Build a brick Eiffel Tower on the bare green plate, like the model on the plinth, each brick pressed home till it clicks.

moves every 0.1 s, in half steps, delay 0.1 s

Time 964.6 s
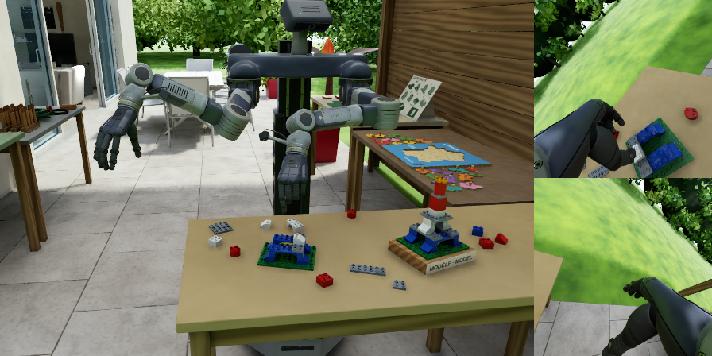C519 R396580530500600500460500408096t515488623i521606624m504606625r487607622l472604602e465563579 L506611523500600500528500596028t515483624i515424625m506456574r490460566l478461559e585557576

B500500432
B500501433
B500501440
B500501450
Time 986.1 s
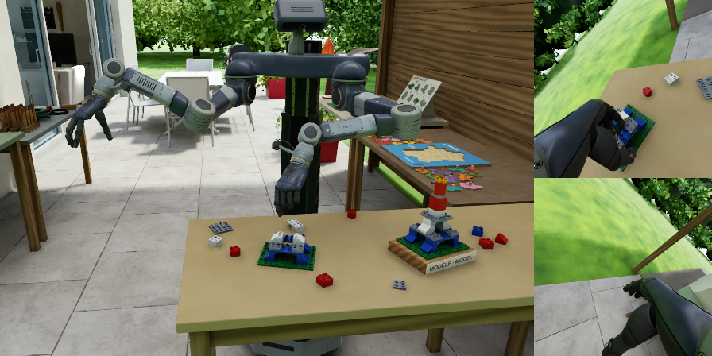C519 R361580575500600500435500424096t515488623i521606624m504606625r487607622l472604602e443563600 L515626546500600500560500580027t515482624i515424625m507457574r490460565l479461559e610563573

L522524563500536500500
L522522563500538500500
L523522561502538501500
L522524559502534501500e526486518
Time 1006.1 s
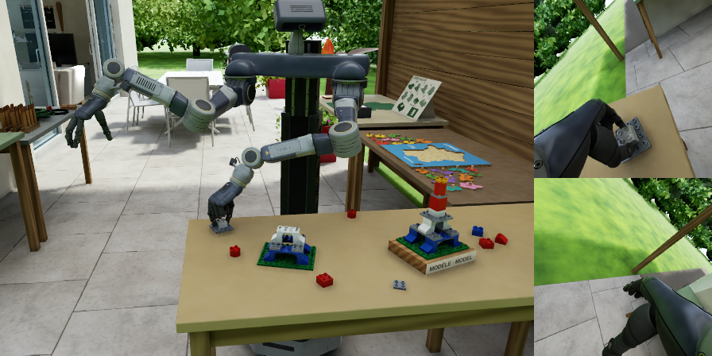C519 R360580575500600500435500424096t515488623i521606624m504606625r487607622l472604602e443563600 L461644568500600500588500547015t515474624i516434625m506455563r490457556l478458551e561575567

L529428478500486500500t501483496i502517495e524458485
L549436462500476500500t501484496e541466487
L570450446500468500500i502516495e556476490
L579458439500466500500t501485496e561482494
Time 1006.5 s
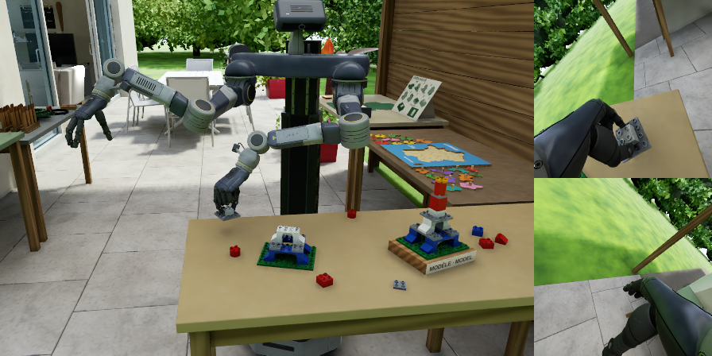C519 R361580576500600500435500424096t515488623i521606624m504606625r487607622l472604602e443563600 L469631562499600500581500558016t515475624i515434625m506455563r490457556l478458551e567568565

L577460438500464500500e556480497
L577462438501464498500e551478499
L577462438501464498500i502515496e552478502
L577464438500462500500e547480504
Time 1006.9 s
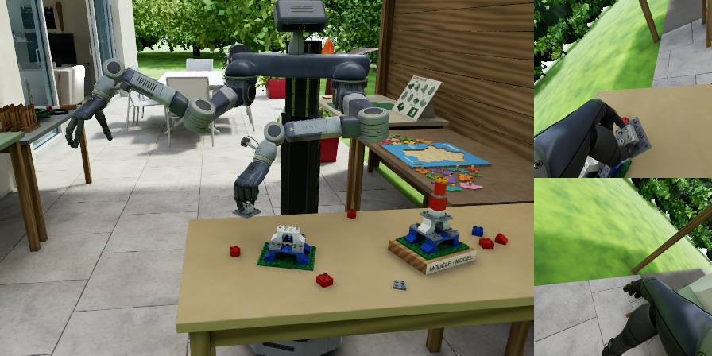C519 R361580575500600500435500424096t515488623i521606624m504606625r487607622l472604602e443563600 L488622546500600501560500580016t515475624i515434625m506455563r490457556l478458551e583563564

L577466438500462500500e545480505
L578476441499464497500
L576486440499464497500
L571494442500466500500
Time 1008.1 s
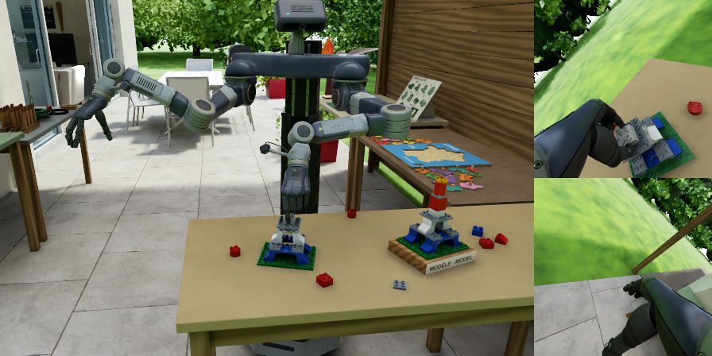C519 R361580575500600500435500424096t515488623i521606624m504606625r487607622l472604602e443563600 L515621523500600500517500598016t515475624i515434626m506455563r490457556l478458551e597562567

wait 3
L500506500
L499514497500498500500
L500514500
L499512502
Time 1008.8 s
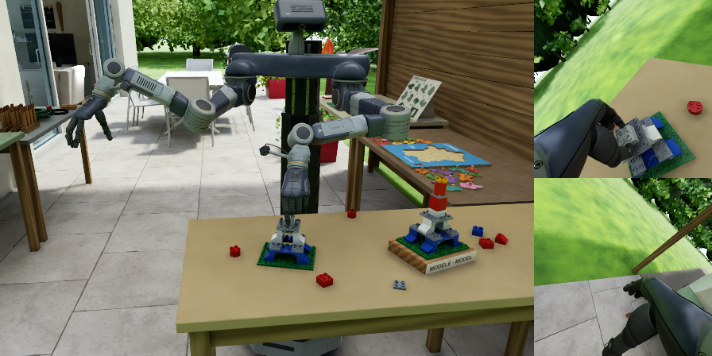C519 R361580575500600500435500424096t515488623i521606624m504606625r487607622l472604602e443563600 L515623522500600500516500599016t515475624i515434626m506455563r490457556l478458551e596563567

hold
L498500506
L497502508
hold
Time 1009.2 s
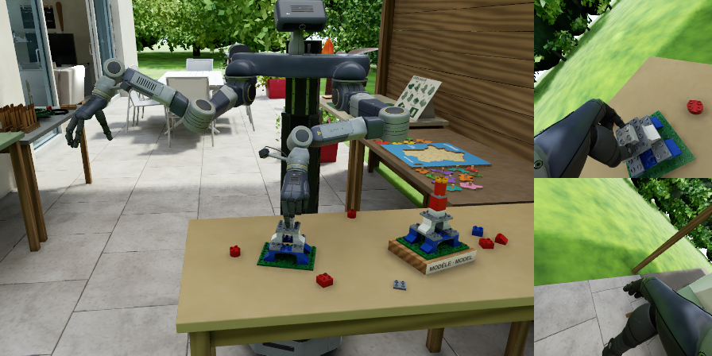C519 R361580575500600500435500424096t515488623i521606624m504606625r487607622l472604602e443563600 L514624523500600500516500599016t514475624i515434626m506455563r490457556l478458551e596564567

L501500503
L503502499
hold
L504504499
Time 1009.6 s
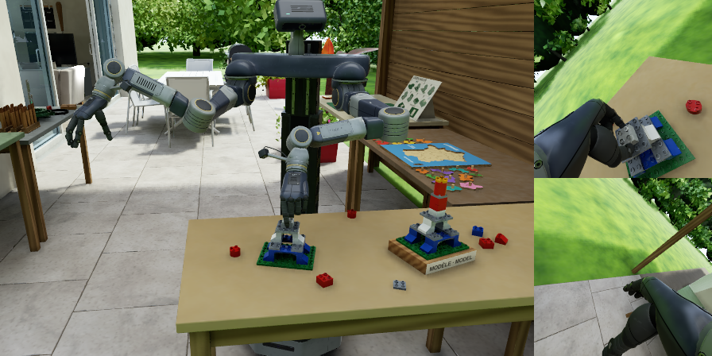C519 R361580575500600500435500424096t515488623i521606624m504606625r487607622l472604602e443563600 L514624523500600500517500599016t514475624i515434626m506455563r490457556l478458551e596564567

hold
hold
Lt500485497
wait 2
L503502499t500492498i501508498
L503500499t500500499i500499500
L504498501t500501500i500498500
Lt500502500i500497500
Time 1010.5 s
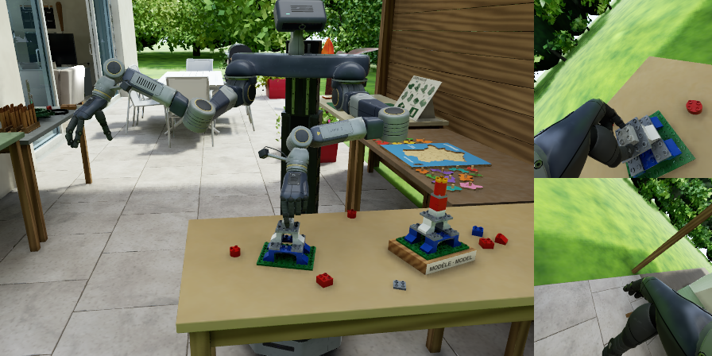C519 R361580575500600500435500424096t515488623i521606624m504606625r487607622l472604602e443563600 L514624522500600500516500599018t514476624i515433626m506455563r490457556l478458551e596564567

L501496503500502500500t500503500i500497500
Lt500505500i500495500m500501503r500501502l500501501
L499506502t500502500m500501506r500502505l501503503
L499518502t501501500r500501504l501502505e498502499
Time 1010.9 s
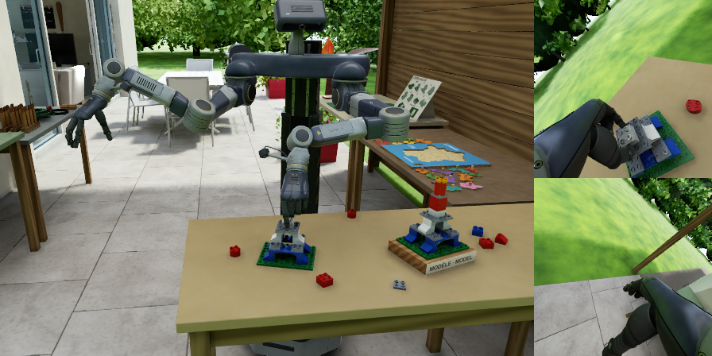C519 R361580575500600500435500424096t515488623i521606624m504606625r487607622l472604602e443563600 L514624523500600500517500598024t514480624i515428626m506455564r490457557l478459551e596564567

L501524503497502501500t501499500m500500506r500503504l500501504
L502526505m500500505r500502504l500500502
L502532505496500501500m500501504l500500503
L502536505496500501500i501500500m500501503
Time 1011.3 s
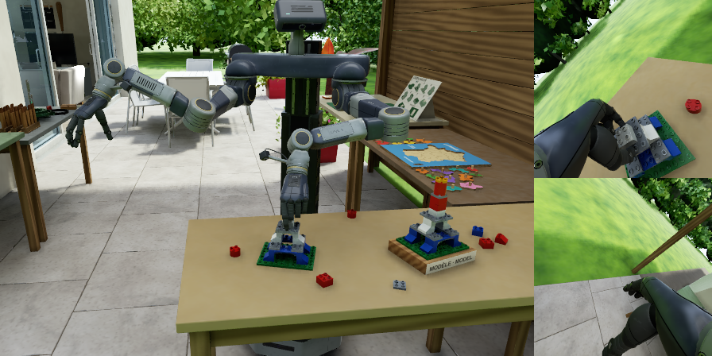C519 R361579576500600500435500424096t515488623i521606624m504606625r487607622l472604602e443563600 L514626523499600498518502598025t514480624i514426625m506456571r490460563l478461556e597565567

L503534503t502498501m500500502r500500502l500500503
L502534501503500499500t502498501i501504500r500499502
L503534499508498496500t502492500i502510499m500500499r500499500l501500500
L501534496512500496500t502485498i502516497m500500497r500500497l501499497
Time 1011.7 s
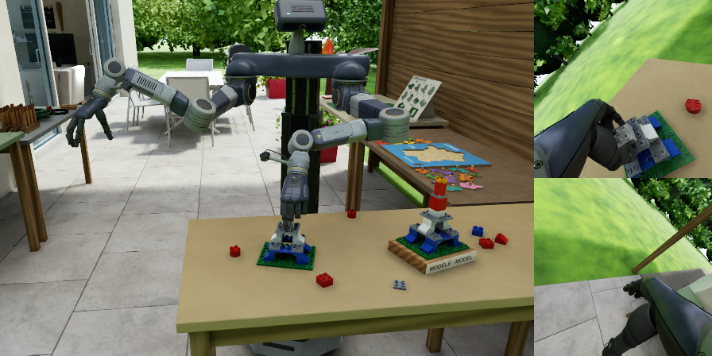C519 R361579576500600500435500424096t515488623i521606624m504606625r487607622l472604602e443564600 L514626523499600498518503598024t514481624i515427625m506456574r490460565l478461559e596565567

L503534499511500498500t502482497i502518496r500500497
L501534503510500497500t502483497i502514497m500500497r500500497
Lt502485498i502509499m500500497r500500497l500500498
L504530506t501488499i501506500m500500497l500500498
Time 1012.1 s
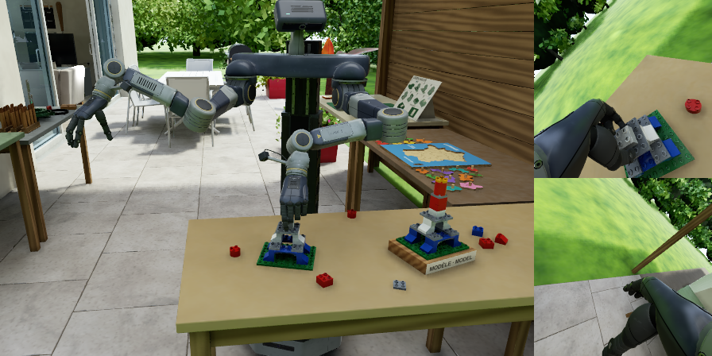C519 R361580576500600500435500424096t515488623i521606624m504606625r487607622l472604602e443564600 L514626522500600503518498598025t514483625i515431624m507456571r490460562l479460556e595565567

L505520510500500500500t501490498i501504500m500500497r500500497l500500498
L505508510497500501500t501491499i501503500
L504496508498500499500t501494499i501501500m499500500r500499500l501500500e506490500
L504486508498500499500t500498500i500498500m500500505r500500503l501501504
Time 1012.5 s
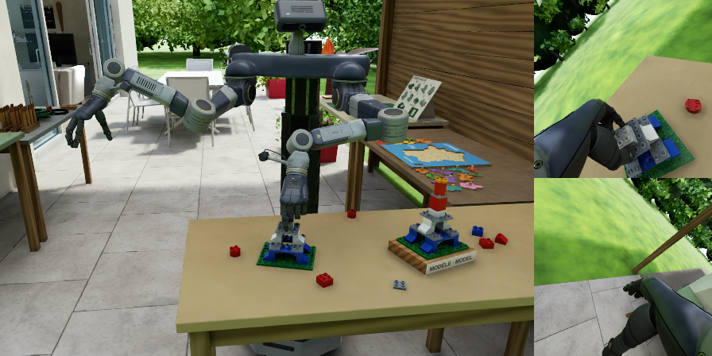C519 R361580575500600500435500424096t515488623i521606624m504606625r487607622l472604602e443564600 L514626522499600501518499598024t515481624i515430625m507456567r490460559l479460554e596565567

L502486505t500501500i500495500m500500506r500501504l500501503
Lt500503500i500494500m500500506r500501504
L501496503l500500502
Lr500500502
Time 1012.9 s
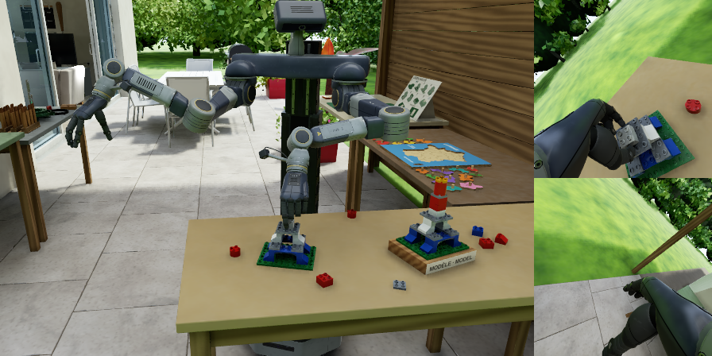C519 R361579576500600500435500424096t515488623i521606624m504606625r487607622l472604602e443564600 L514624523500600500518500598025t515481624i515425625m506457573r491461563l479461557e596563567

L502496501
L502482501r500499501l500500502
L502462501r500499501
L510446489500492500500
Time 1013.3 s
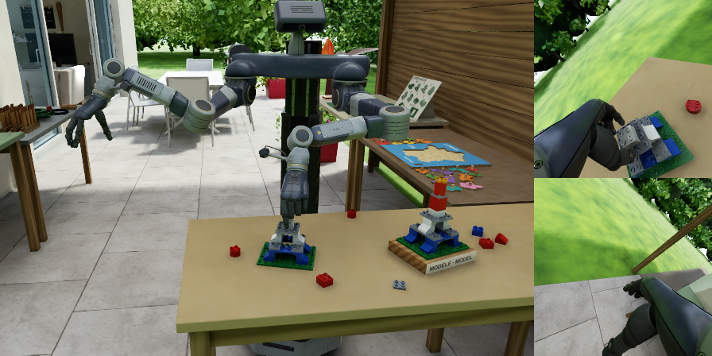C519 R361580575500600500435500424096t515488623i521606624m504606625r487607622l472604602e443564600 L514622522500600500518500598028t515482624i515423625m506457574r491460565l479461559e597561567

L521442476500484500500e497468497
L529458459500476500500e492476497
L538480447500470500500e489490496
L541508444500466500500e485502495
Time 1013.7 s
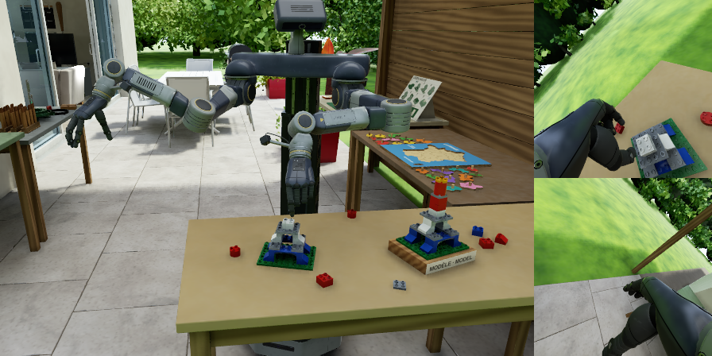C519 R361579576500600500435500424096t515488623i521606624m504606625r487607622l472604602e443563600 L518612517500600500507500600028t515482624i515423625m506457574r491460565l479461560e596557567

L541528444500466500500
L539540444498466499500
L540554446498466499500
L540562446498468499500
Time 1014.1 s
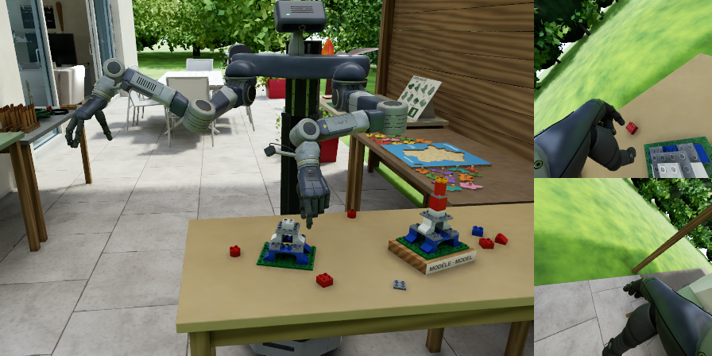C519 R361580575500600500435500424096t515488623i521606624m504606625r487607622l472604602e443564600 L527619503500600500478500598028t515482624i515423625m506457574r491460565l479461560e592561565

L540566446500468500500e463530497
L536564451500470500500
L529558459498476499500
L519548475498484499500
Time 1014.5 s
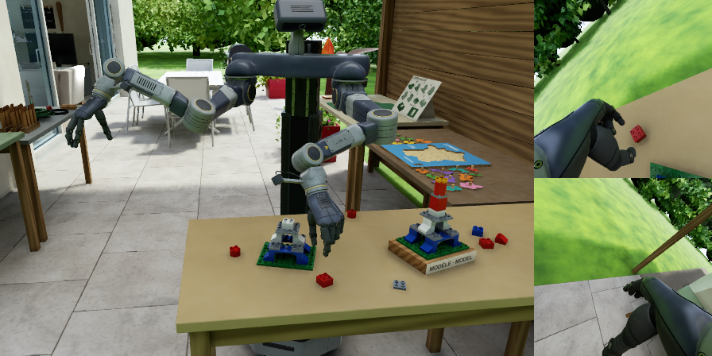C519 R361580575500600500435500424096t515488623i521606624m504606625r487607622l472604602e443563600 L535633491500600501456499590028t515482624i515423625m506457574r491460565l479461560e583568565

L510536489498490499500
L506522496
L502510501
L501502503
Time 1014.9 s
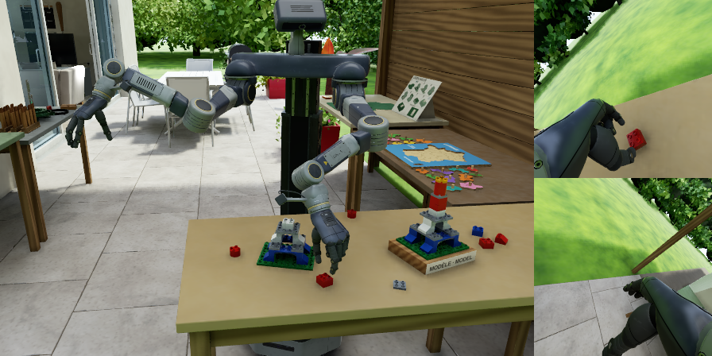C519 R361580575500600500435500424096t515488623i521606624m504606625r487607622l472604602e443563600 L538640488500600500450500587028t515482624i515423625m506457574r491460565l479461560e580571565

L501502503
hold
hold
hold
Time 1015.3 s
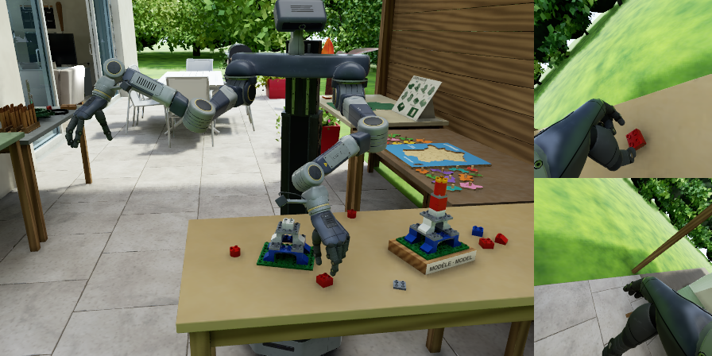C519 R361580575500600500435500424096t515488623i521606624m504606625r487607622l472604602e443563600 L537640488500600500451500587028t515482624i515423625m506457574r491460565l479461560e580571566

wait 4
L499512504
L499524504
L499528504
L501526503t500496500i500503500
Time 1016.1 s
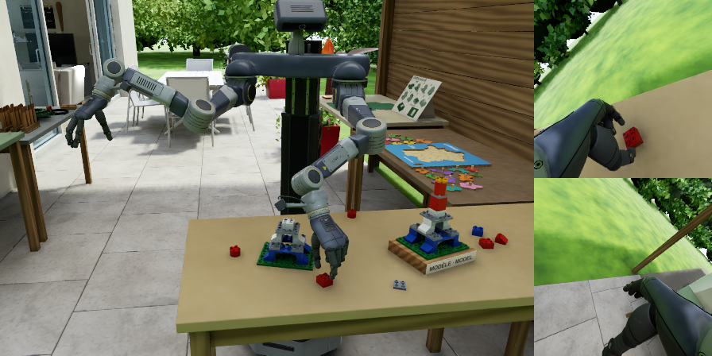C519 R361580575500600500435500424096t515488623i521606624m504606625r487607622l472604602e443563600 L537645488500600500451500587028t515482624i515423625m506457574r491460565l479461560e579573566

L502522501t500489500i500511500
L502516501
L501506503t500499500i499500500
L501502503t500496499i500503499m500500499l500500499
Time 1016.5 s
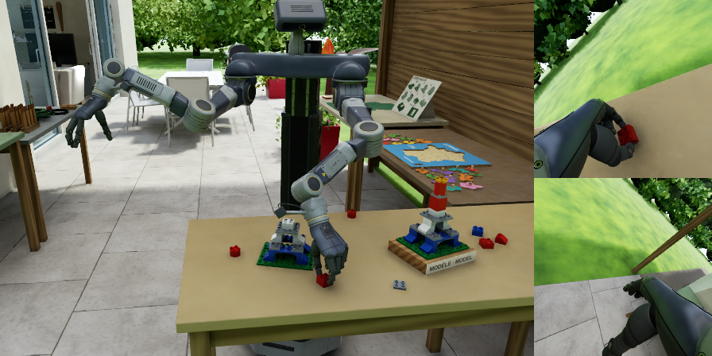C519 R361580575500600500435500424096t515488623i521606624m504606625r487607622l472604602e443563600 L537648488500600500451500587017t515475624i515430625m506457574r491460565l479461560e578575566

Lt501491498i501509498m500500497r500500497l500500497
L501500503t501486497i502514497l501500497
Lm500500497
Lt501487497m500500497r499500497l501499498
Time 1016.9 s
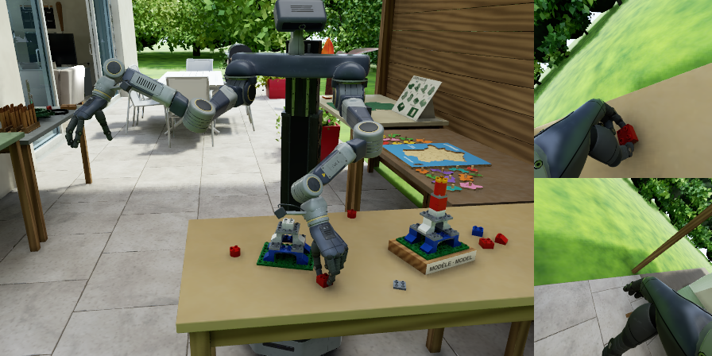C519 R361580575500600500435500424096t515488623i521606624m504606625r487607622l472604602e443563600 L537649488500600500451500587015t515473624i516432625m506456571r491460563l479461557e578575567

Li501512497m500500497l501500498
Lm500500497r500500497l500500498
L501496503m500500497r500499497l500500498e496494499
L501480503e501484496
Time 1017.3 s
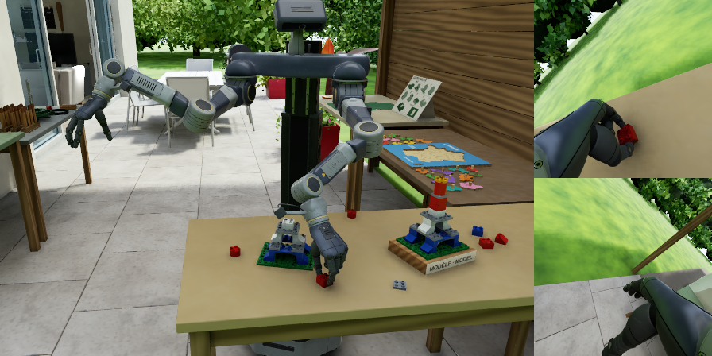C519 R361580575500600500435500424096t515488623i521606624m504606625r487607622l472604602e443563600 L537649488500600500451500587014t515473624i515432625m506456568r490460560l479460555e578575567

L501458503m500500497r500499497l500499498
L497438509500504500500
L490424522500512500500
L479420537500520500500m500499498r499499499l500499498
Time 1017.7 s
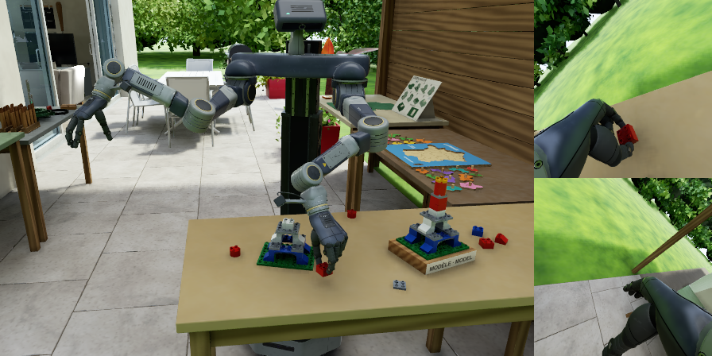C519 R361580575500600500435500424096t515488623i521606624m504606625r487607622l472604602e443563600 L536639490500600500453500588014t515473624i515432625m506456565r490459557l479459552e581571565

L470420549500528500500e540460499
L466422556502532501500e536456500
L464426559502534501500r500498499e535462504
L462436561502534501500e526472505
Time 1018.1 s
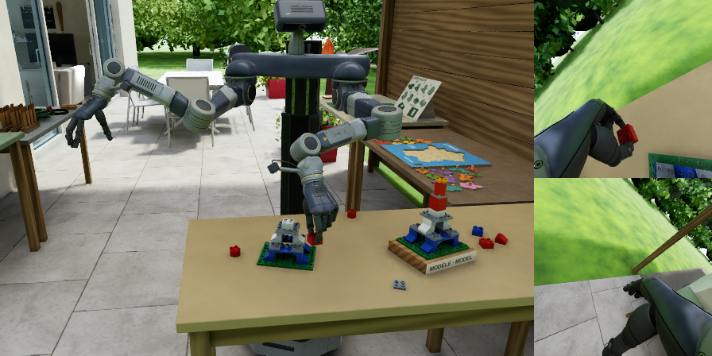C519 R361580575500600500435500424096t515488623i521606624m504606625r487607622l472604602e443563600 L528620502500600500476500597015t515473624i515432625m506455563r490458556l478458551e592560566

L462446559500534500500e520476503
L462464559500534500500e516484503
L462478559502534501500e511494504
L466490554502532501500e508498503
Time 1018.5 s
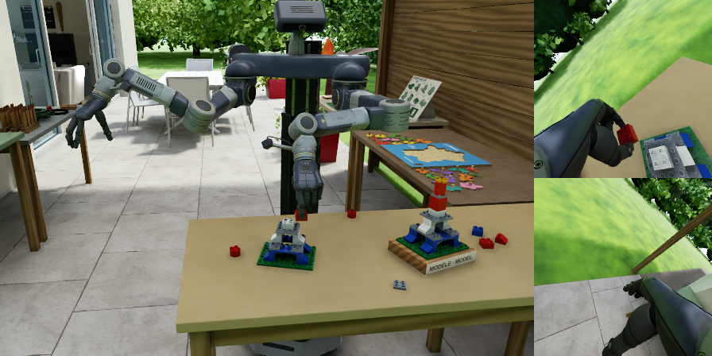C519 R361579575500600500435500424096t515488623i521606624m504606625r487607622l472604602e443563600 L520611514500600500501500600015t515473624i515432625m506455563r490457556l478458551e596556566

L471506551502528501500e504508501
L479516537500522500500e502510501
L486520523499514502500e502508501
L493518513e502508501
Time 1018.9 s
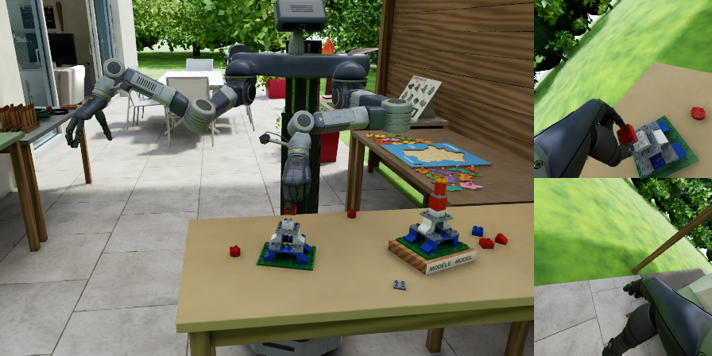C519 R361580575500600500435500424096t515488623i521606624m504606625r487607622l472604602e443564600 L515614523500600500518500598015t515473624i515432625m506455563r490457556l478458551e597558567

L501510504e500506500
Le498504499
L502502501
hold
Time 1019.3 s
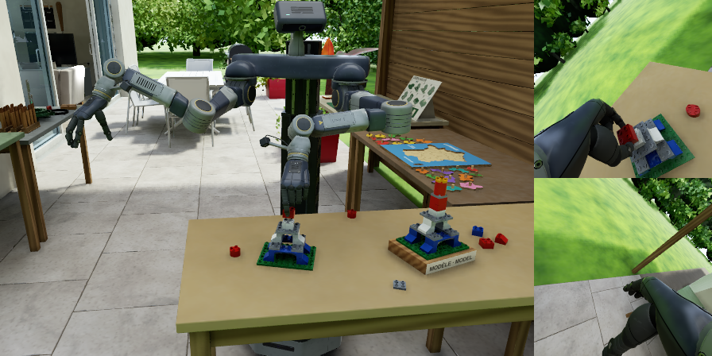C519 R361580575500600500435500424096t515488623i521606624m504606625r487607622l472604602e443564600 L515616523500600500518500598015t515473624i515432625m506455563r490457556l478458551e597558567

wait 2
L502506501500502500500
L500512500
L499514502
L501512503
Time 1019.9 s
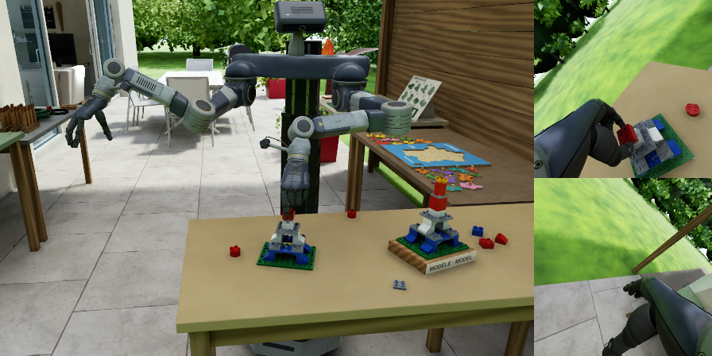C519 R361580575500600500435500424096t515488623i521606624m504606625r487607622l472604602e443564600 L514617523500600500519500598015t515473624i515432625m506455563r490457556l478458551e597559567

L501506504
L501502504
L501504504
L502504501
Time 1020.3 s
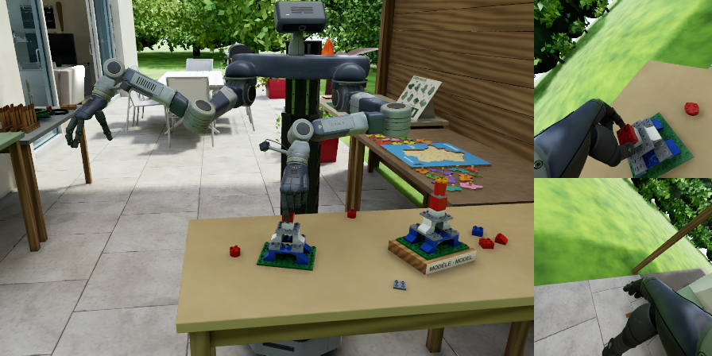C519 R361580575500600500435500424096t515488623i521606624m504606625r487607622l472604602e443564600 L514619523500600500519500598015t515473624i515432625m506455563r490457556l478458551e597561567

L502504501
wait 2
L501506503t502477492i503522493m500500501r500501501l500500501
Lt504464484i506535485
L502510505t505461482i507538482
L502514505t505461482i507539482
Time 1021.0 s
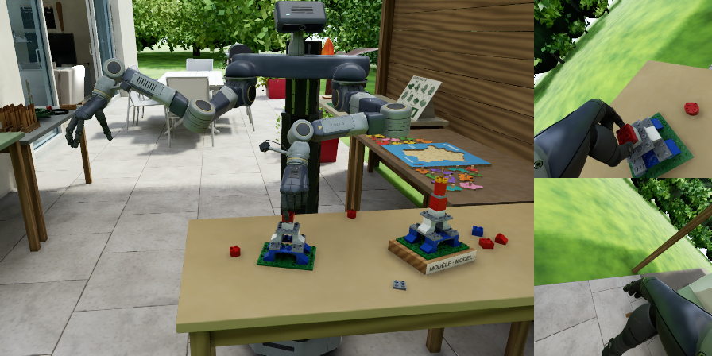C519 R361580576500600500435500424096t515488623i521606624m504606625r487607622l472604602e443564600 L514619523500600500519500598013t515472623i515432625m506455564r490457557l478458551e597561567

L502518505i507539481m500500499r500499499
L502522505l501500499
L502524505
L502526505
